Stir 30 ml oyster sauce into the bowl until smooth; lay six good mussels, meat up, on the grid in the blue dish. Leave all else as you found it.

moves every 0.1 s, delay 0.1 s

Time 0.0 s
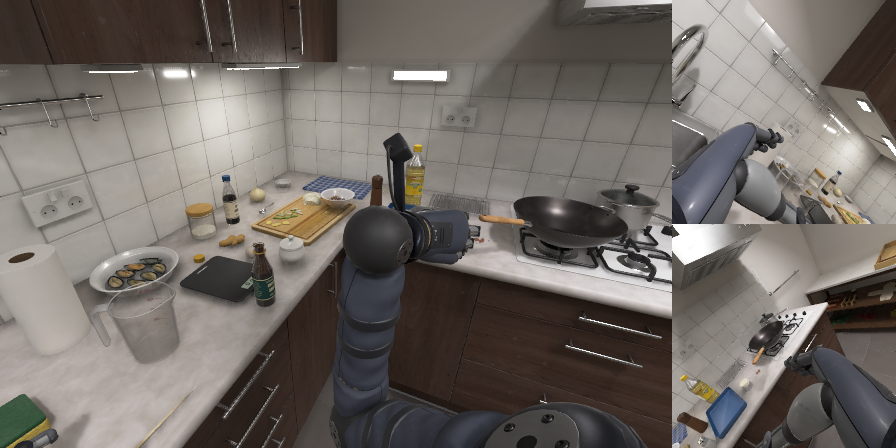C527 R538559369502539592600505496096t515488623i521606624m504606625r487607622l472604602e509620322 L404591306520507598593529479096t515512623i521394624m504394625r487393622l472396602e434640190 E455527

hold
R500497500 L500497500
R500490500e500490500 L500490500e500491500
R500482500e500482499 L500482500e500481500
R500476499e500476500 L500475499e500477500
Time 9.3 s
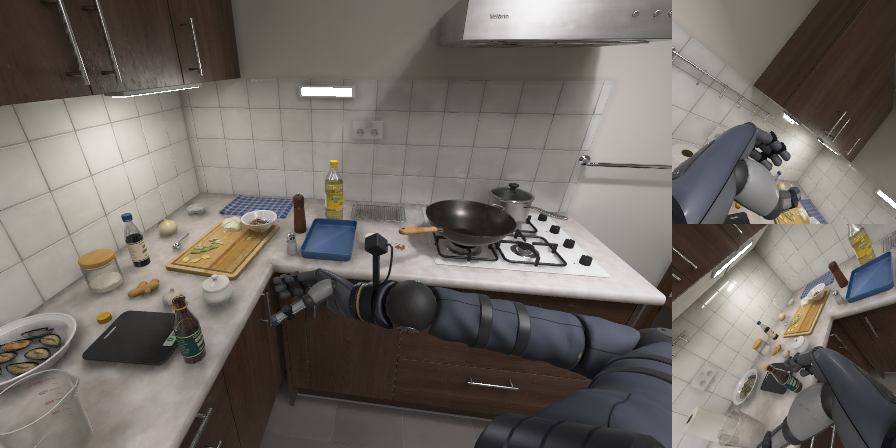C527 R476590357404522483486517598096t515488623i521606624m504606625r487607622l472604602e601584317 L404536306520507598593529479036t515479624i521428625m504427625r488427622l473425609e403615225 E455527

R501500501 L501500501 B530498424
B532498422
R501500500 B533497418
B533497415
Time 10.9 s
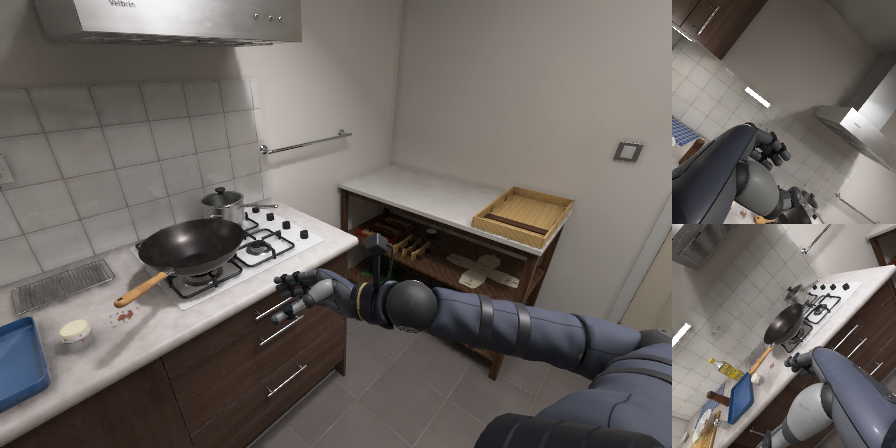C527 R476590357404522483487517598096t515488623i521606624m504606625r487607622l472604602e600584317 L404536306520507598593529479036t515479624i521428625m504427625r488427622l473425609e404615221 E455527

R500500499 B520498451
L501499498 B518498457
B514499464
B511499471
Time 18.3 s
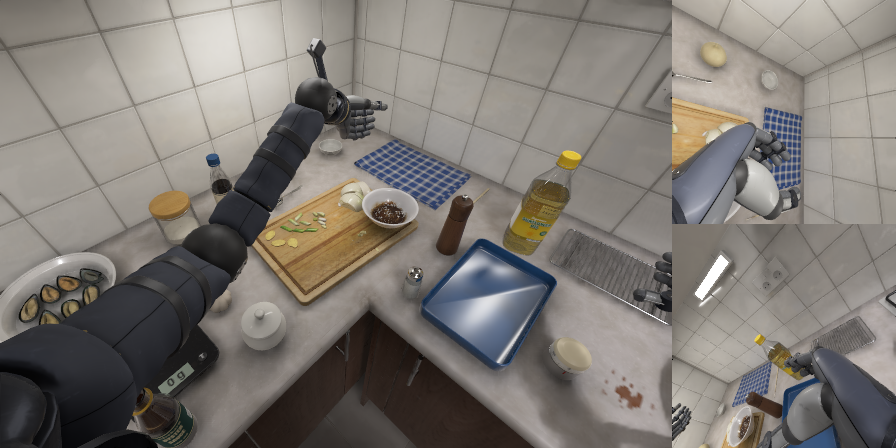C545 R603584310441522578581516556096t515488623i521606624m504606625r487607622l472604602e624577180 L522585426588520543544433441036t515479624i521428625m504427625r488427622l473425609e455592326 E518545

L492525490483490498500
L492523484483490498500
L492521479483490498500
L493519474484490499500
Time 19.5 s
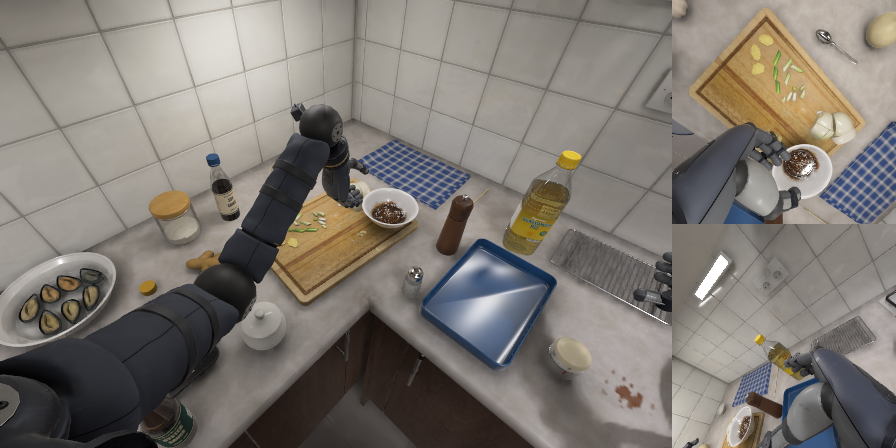C545 R603584310441522578581516556096t515488623i521606624m504606625r487607622l472604602e624577180 L513613396568551554546414523036t515479624i521428625m504427625r488427622l473425609e458606317 E518545

L506527494494497500500
L504517500
hold
L500500500500500500500
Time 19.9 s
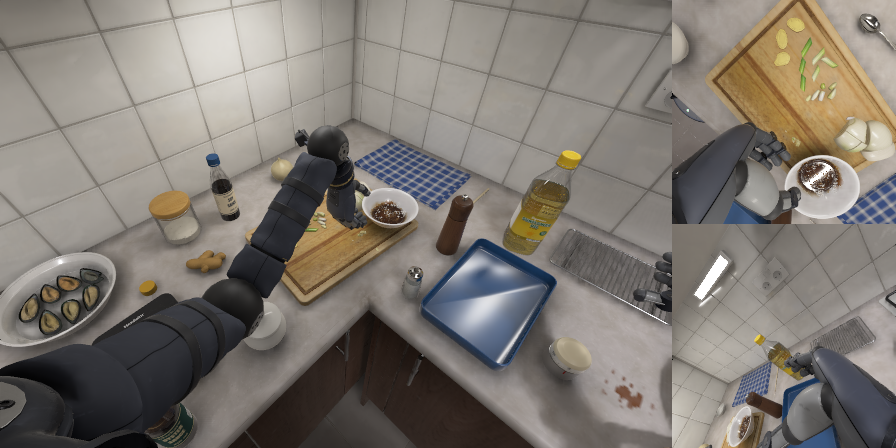C545 R603584310441522578581516556096t515488623i521606624m504606625r487607622l472604602e624577180 L514624392564556552544417535036t515479624i521428625m504427625r488427622l473425609e460609314 E518545

hold
L501501500
L506509503
L511519507
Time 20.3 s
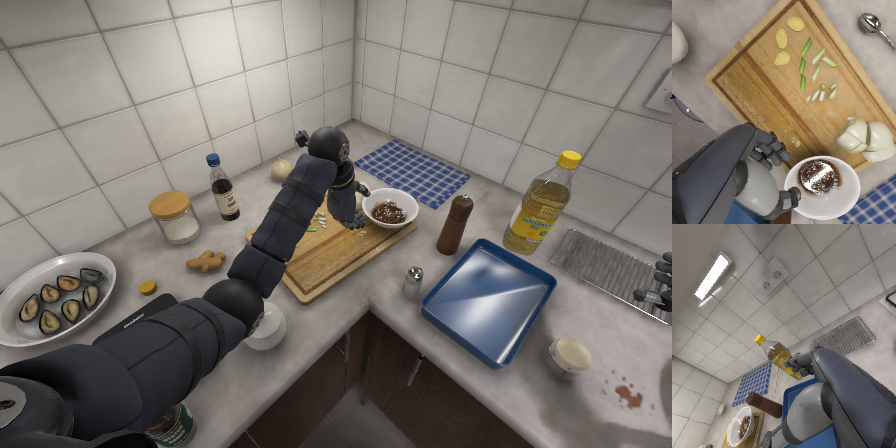C545 R603584310441522578581516556096t515488623i521606624m504606625r487607622l472604602e624577180 L514624392564556552544417535036t515479624i521428625m504427625r488427622l473425609e460609314 E518545

L514526509
L513528509
L510525507e504499501
L508522506
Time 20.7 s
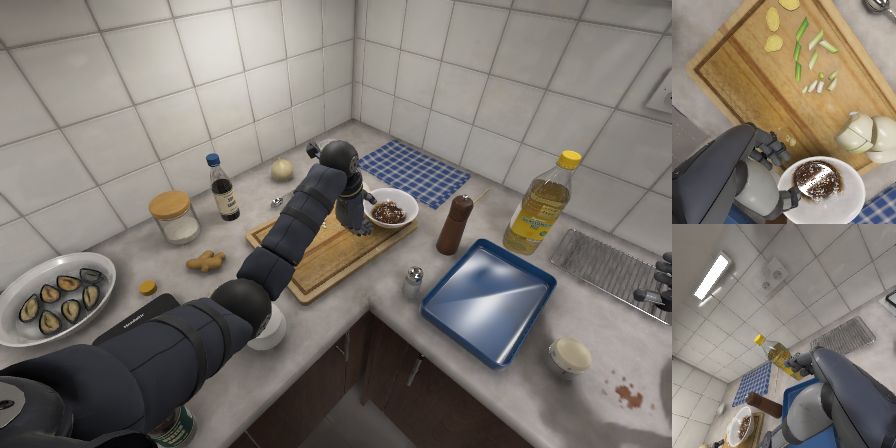C545 R603584310441522578581516556096t515488623i521606624m504606625r487607622l472604602e624577180 L520634395564556552544417535036t515479624i521428625m504427625r488427622l473425609e463609313 E518545

L506519505
L505515504
L503509502
L501503501
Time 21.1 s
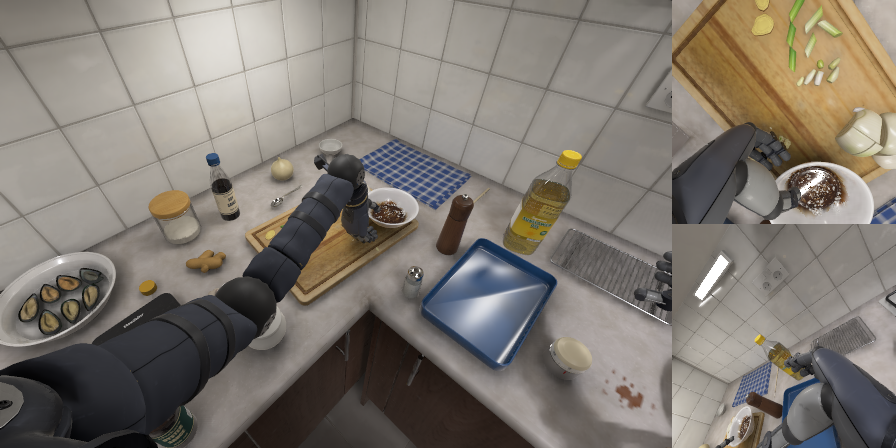C545 R603584310441522578581516556096t515488623i521606624m504606625r487607622l472604602e624577180 L523642398565556552544417535036t515479624i521428625m504427625r488427622l473425609e465608314 E518545

hold
hold
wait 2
Lt500495500i500505500m500505500r500505500l500504500
hold
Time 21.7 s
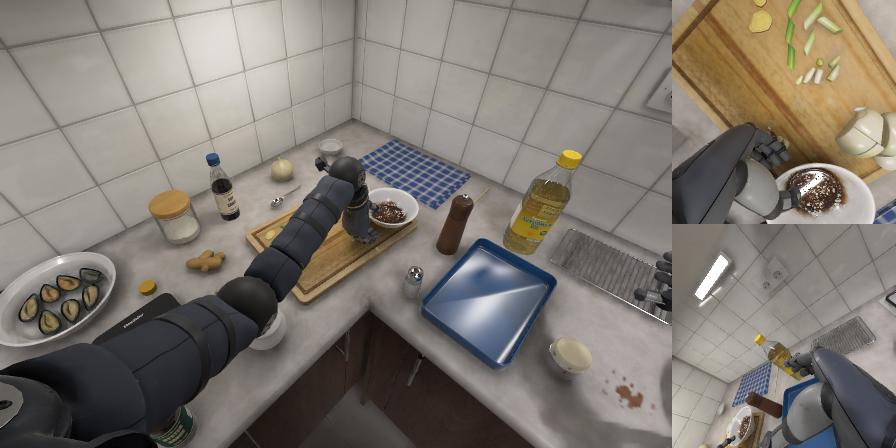C545 R603584310441522578581516556096t515488623i521606624m504606625r487607622l472604602e624577180 L523643398564556552544417535036t515479624i521428625m504427625r488427622l473425609e466608314 E518545

Lt500495500i500505500m500505500r500505500l500504500
Lt500496500i500505500m500505500r500505500l500505500
Lt500496500i500505500m500505500r500505500l500505500
Lt500496500i500505500m500505500r500505500l500505500
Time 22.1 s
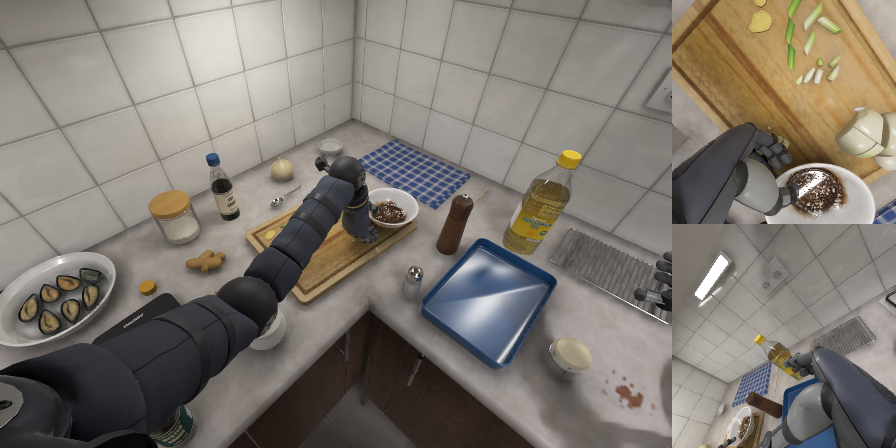C545 R603584310441522578581516556096t515488623i521606624m504606625r487607622l472604602e624577180 L523643398564556552544417535025t515473624i521434625m504433625r488433622l472430609e466608314 E518545

Lt500496500i500505500m500505500r500505500l500505500
Lt500496500i500505500m500505500r500505500l500506500
Lt500496500i500505500m500505500r500505500l500506500
Lt500496500i500505500m500505500r500505500l500506500
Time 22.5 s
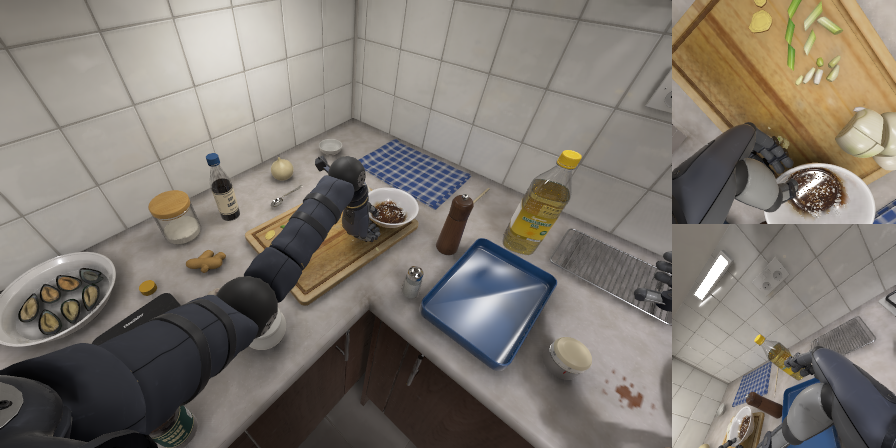C545 R603584310441522578581516556096t515488623i521606624m504606625r487607622l472604602e624577180 L523643398564556552544417535013t515469624i521440625m504440625r488439622l472437609e465608314 E518545

Lt500496500i500505500m500505500r500505500l500506500
Lt500496500i500506500m500505500r500505500l500506500
Lt500496500i500500499m500505500r500505500l500505500
Lt500499500i500503499m500501500r500506500l500505500
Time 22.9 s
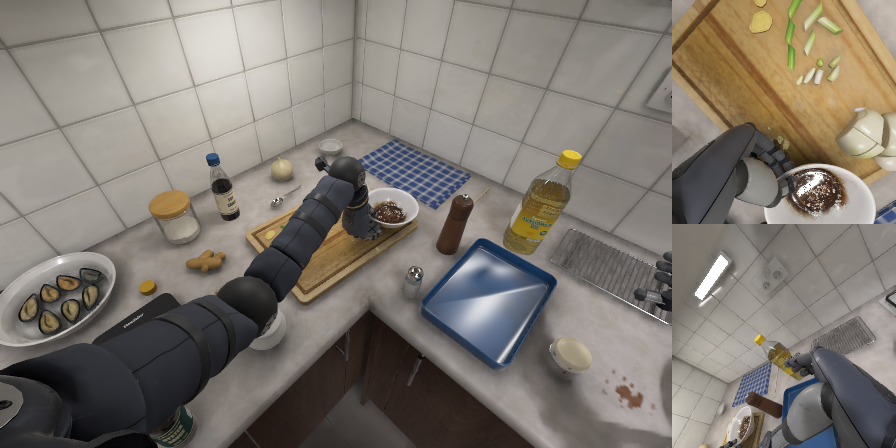C545 R603584310441522578581516556096t515488623i521606624m504606625r487607622l472604602e624577180 L523643398564556552544417535004t515464624i521445626m504445626r488446622l472444610e466608314 E518545

Lt502483493i499510495m500504497
Lt504468484i498519492m501508495
Lt506459476i498524488m501512493
Lt505462477r501506497
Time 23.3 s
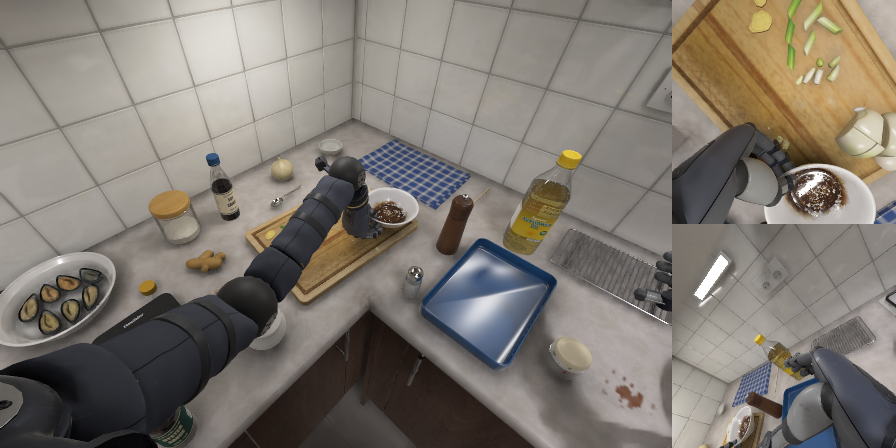C545 R603584310441522578581516556096t515488623i521606624m504606625r487607622l472604602e624577180 L523643398564556552544417535000t516461624i523447625m504446625r487451622l472449610e466608314 E518545

L500496500t505461477i493521489m500513493r502508496l501501500
L500491500t505462478i496524488
L500484500i497525487r501504498
L500477500
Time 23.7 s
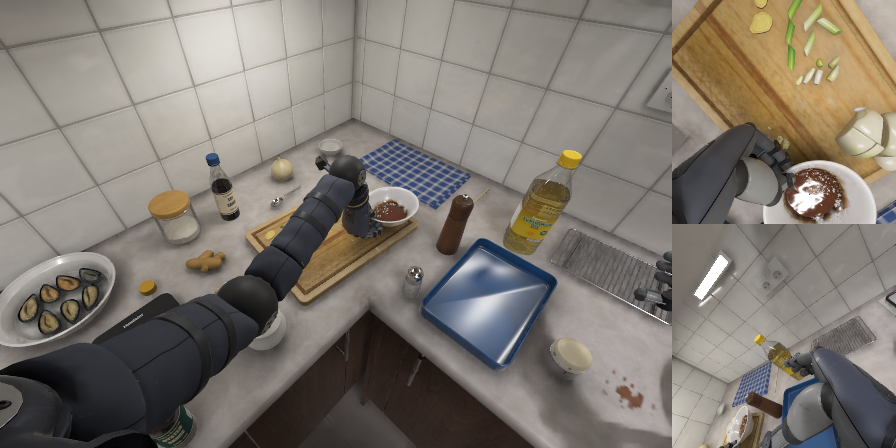C545 R603584310441522578581517556096t515488623i521606624m504606625r487607622l472604602e624577180 L523642398564557552544418536000t516460623i521446626m503447625r488454621l473450610e466608314 E518545

L498470499501502499500
L495465499501506499500
L491464499501511499500i497527486r500502499
L489467500500515499500
